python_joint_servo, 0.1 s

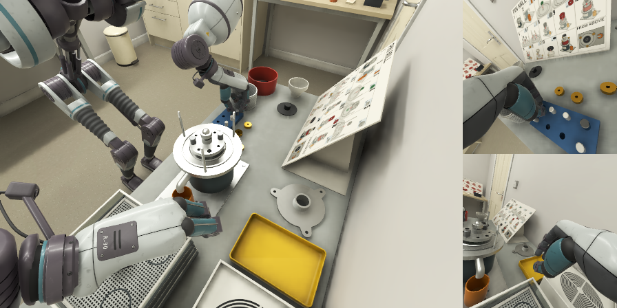R joints -38 115 69 83 153 -41 -51, 857 -357 180, 15 46 -87, 69 58 43, 15, tips 21 40 153, 30 76 154, 6 75 154. L joints 141 32 -114 121 62 -99 134, 685 103 42, 6 6 -100, -71 -70 -9, 1, tips 21 -44 154, 24 -77 155, 9 -54 92. Torso joints 282. Base. Camera 978 -442 540, -31 55 -77, 86 50 1
right.servo_j([-0.666, 2.009, 1.203, 1.446, 2.673, -0.710, -0.899])
right.gripper.move(0.015)
right.move_thumb(0.021, 0.040, 0.153)
right.move_index(0.030, 0.076, 0.154)
right.move_middle(0.006, 0.075, 0.154)
left.servo_j([2.456, 0.553, -1.989, 2.115, 1.083, -1.732, 2.344])
left.gripper.move(0.001)
left.move_thumb(0.021, -0.044, 0.154)
left.move_index(0.024, -0.077, 0.155)
left.move_middle(0.009, -0.054, 0.092)
torso.move(0.282)
base.move(0.000, 0.000, 0.000)

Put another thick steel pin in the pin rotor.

right.move_thumb(0.022, 0.040, 0.153)
right.move_middle(0.006, 0.076, 0.154)
left.gripper.move(0.000)
left.move_thumb(0.022, -0.054, 0.150)
left.move_index(0.025, -0.065, 0.151)
left.move_middle(0.009, -0.053, 0.089)
